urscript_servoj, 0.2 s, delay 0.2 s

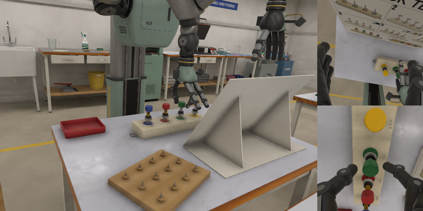R joints 115 13 -133 121 -46 4 -169, 408 -77 108, 0 1 -100, 100 0 0, 43, tips 0 -31 145, 23 104 128, 0 30 147, -23 104 128. L joints 123 8 -126 73 -71 40 -119, 620 95 312, 0 0 -100, 0 -100 0, 126, tips 0 76 145, 23 -74 147, 0 -74 147, -23 -74 147. Torso joints 787. Base. Camera 982 -713 357, -71 63 -30, 65 76 7
servoj([2.0155, 0.2217, -2.3240, 2.1150, -0.8031, 0.0692, -2.9576]) # right
rq_move(168) # right
set_thumb([0.000, -0.031, 0.145]) # right
set_index([0.023, 0.104, 0.128]) # right
set_middle([0.000, 0.030, 0.147]) # right
set_ring([-0.023, 0.104, 0.128]) # right
servoj([2.1548, 0.1457, -2.2031, 1.2800, -1.2322, 0.6998, -2.0739]) # left
rq_move(0) # left
set_thumb([0.000, 0.076, 0.145]) # left
set_index([0.023, -0.074, 0.147]) # left
set_middle([0.000, -0.074, 0.147]) # left
set_ring([-0.023, -0.074, 0.147]) # left
set_torso([0.787])
set_base([0.000, 0.000, 0.0000])

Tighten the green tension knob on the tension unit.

servoj([2.0153, 0.2178, -2.3239, 2.1118, -0.8044, 0.0752, -2.9663]) # right
rq_move(216) # right
set_thumb([0.000, -0.016, 0.145]) # right
set_index([0.023, 0.104, 0.129]) # right
set_middle([0.000, 0.018, 0.147]) # right
set_ring([-0.023, 0.104, 0.129]) # right
set_base([0.000, 0.000, 0.0001])
